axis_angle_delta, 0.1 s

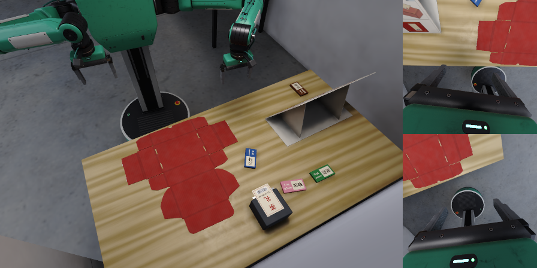R 482 -126 1155, 0 0 -100, 0 -100 0, 110. L 559 418 1063, 0 0 -100, 0 -100 0, 110. Base. Camera 1260 83 1777, -54 13 -83, 28 96 -3

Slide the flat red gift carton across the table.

right position: 0.3 0.0 -0.1; rotation: -0.43 0.90 0.01 0.2
left position: 0.2 0.0 -0.1; rotation: -0.50 0.86 0.09 0.1
base: -1.7 -0.5 -0.4
